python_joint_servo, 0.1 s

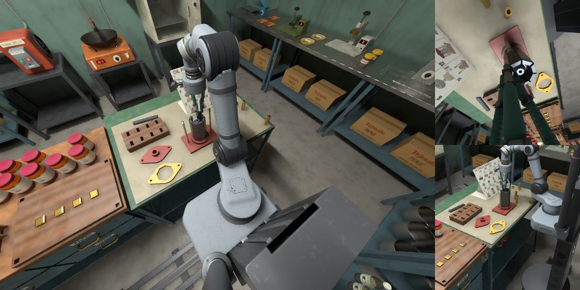R joints 24 -16 14 102 -21 75 46, 533 -107 207, 1 1 -100, -97 -25 -1, 20. Torso joints 725. Base. Camera -1 129 746, 46 -31 -83, -56 -83 0
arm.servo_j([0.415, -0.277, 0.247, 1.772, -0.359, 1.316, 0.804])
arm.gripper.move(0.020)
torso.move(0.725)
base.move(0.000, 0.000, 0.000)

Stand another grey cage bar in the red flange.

arm.servo_j([0.414, -0.276, 0.251, 1.786, -0.352, 1.295, 0.811])
arm.gripper.move(0.009)
